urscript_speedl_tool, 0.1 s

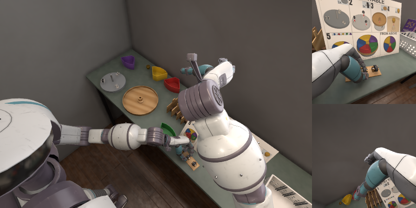R 165 438 464, -21 54 82, 97 -1 25, 119, tips 21 -14 152, 30 130 154, 6 130 154. L 172 995 331, 38 79 -48, -78 0 -62, 9, tips 22 -38 153, 23 -81 155, 9 -55 91. Base. Camera 1024, -1 82 57, 100 1 0

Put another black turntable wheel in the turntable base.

speedl(in_tool([0.000, 0.000, 0.000, 0.00, 0.00, 0.00]), a=5) # right
rq_move(0) # right
set_thumb([0.000, 0.000, 0.000]) # right
set_index([0.000, 0.000, 0.000]) # right
set_middle([0.000, 0.000, 0.000]) # right
speedl(in_tool([0.004, 0.001, -0.008, 0.00, 0.00, 0.00]), a=5) # left
rq_move(255) # left
set_thumb([0.001, -0.019, -0.003]) # left
set_index([0.001, 0.016, -0.002]) # left
set_middle([0.000, -0.009, -0.019]) # left
set_base([0.000, 0.000, 0.00])
